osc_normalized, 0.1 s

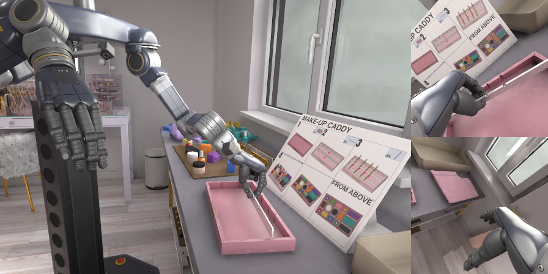R 401 -331 1013, 0 0 -100, 94 -34 0, 96, tips 15 -12 123, 21 106 124, 4 106 125, -13 107 122, -28 104 102. L 574 85 805, 7 3 -100, -82 -56 -8, 0, tips 15 -39 124, 23 -53 125, 7 -54 125, -10 -42 56, -22 -41 51. Base. Camera 762 -610 1143, -43 87 -24, 89 45 2

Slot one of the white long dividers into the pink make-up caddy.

[0.000, 0.000, 0.000, 0.000, 0.000, 0.000, -1.00, 0.000, 0.000, 0.000, 0.000, 0.000, 0.000, 0.000, 0.000, 0.000, 0.000, 0.000, 0.000, 0.000, 0.000, 0.000, 0.006, -0.001, -0.001, 0.000, 0.000, 0.000, 1.00, 0.000, 0.000, 0.000, 0.000, 0.000, 0.000, 0.000, 0.000, 0.000, 0.000, 0.000, 0.000, 0.000, 0.000, 0.000, 0.000, 0.000, 0.000]
